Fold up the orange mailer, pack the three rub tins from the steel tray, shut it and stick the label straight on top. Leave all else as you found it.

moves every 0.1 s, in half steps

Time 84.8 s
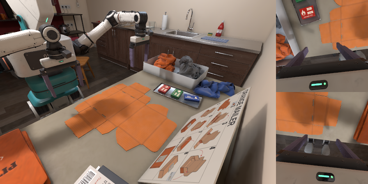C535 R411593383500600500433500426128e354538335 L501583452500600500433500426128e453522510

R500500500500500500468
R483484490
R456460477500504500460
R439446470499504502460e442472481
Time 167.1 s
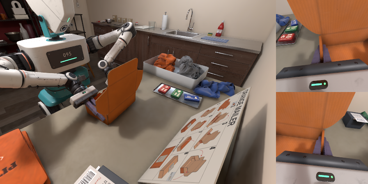C535 R460616356571552453445500417009e377546331 L491619404569556454445500416009e483537482

R498504499
R498504496
hold
hold
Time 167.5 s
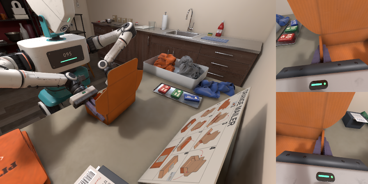C535 R459616356571552452444500417009e376546331 L491619404569556454445500417009e483537482

hold
R504510500501500503510
R508516502501500503505
R510526503
R507528499
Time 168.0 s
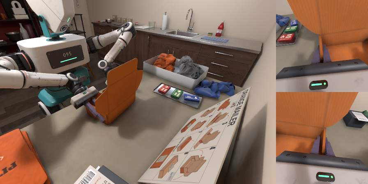C535 R460618357570554453445500417019e377547331 L491619404569556454445500417009e483537482

R505526496
hold
R505524496498500496508
hold
hold
hold
R506524497497500498500
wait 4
R505522496 L505514499497500494510
L507514499497502494505
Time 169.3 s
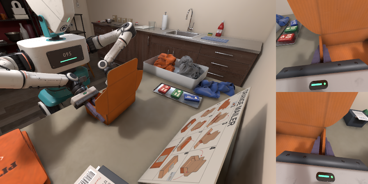C535 R460618357570554453444500417017e377547331 L491619404569556454445500417009e483537482

L507516499
L507518499497500494497
L507518499497500494497
R505524496 L507518499497500494497
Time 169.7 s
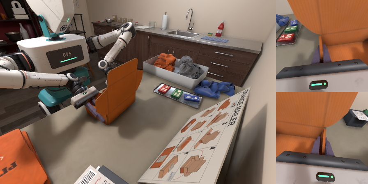C535 R460618357570554453444500417017e377547331 L491619404569556454445500417009e483537483

hold
L507518499495500493497
hold
hold
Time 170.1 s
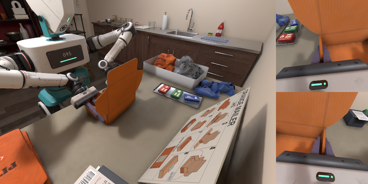C535 R460618357570554453444500417017e377547331 L491619404569556454445499417009e483537483

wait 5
R505516496497500498507
R505510496
hold
hold
hold
hold
R505512496
R505516496
R505520496
R505522496
R505524496
hold
hold
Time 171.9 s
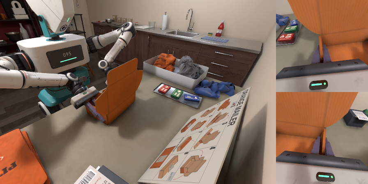C535 R460618357570555453444500417017e377547331 L491619404569556454444499417009e483537483

R505510496498500496490
R505498496
R505494496
R504494498495500497500
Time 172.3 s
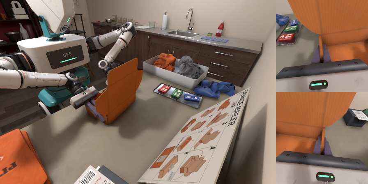C535 R459617356569555453444500417009e376547331 L491619404569556454445499417009e483537483

R506496501496500495495
L507518499
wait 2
R506504501496500495508
R506510501
R506516501
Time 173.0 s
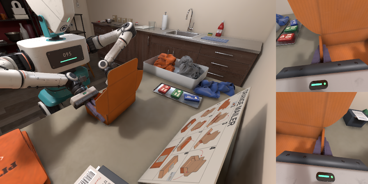C535 R459618356569555453444500417009e376547331 L491619404569556454445499417009e483537483

R506524501
R505524503498500496508
R505522503498500496500
hold
